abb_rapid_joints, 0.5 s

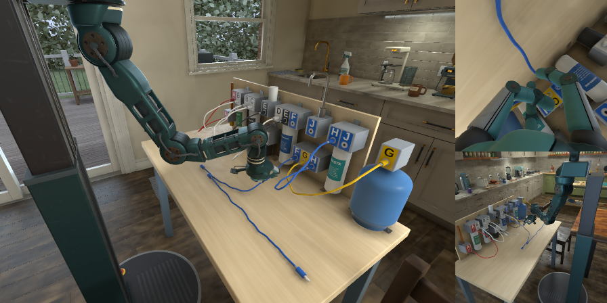R joints 34 21 88 4 -107 -55, 524 -193 83, 64 26 -72, 67 27 69, 27, tips 0 29 107, 16 9 152, -15 9 152. Torso joints 699. Base. Camera 7 -735 579, 47 75 -46, 85 -53 0
MoveAbsJ [34.3,21.1,87.6,3.5,-106.5,-55.2], vmax, fine, tool0;
g_MoveTo 26.7;
Set_thumb [0.0,29.3,106.8];
Set_index [15.9,9.2,152.3];
Set_middle [-15.0,8.7,152.0];
Set_torso [698.8];
Set_base [0.0,0.0,0.0];

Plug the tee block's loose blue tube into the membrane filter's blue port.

MoveAbsJ [40.9,18.1,89.1,3.9,-106.0,-72.1], vmax, fine, tool0;
g_MoveTo 26.1;
Set_thumb [0.0,29.2,106.8];
Set_index [15.5,9.1,152.1];
Set_middle [-15.4,8.3,152.0];
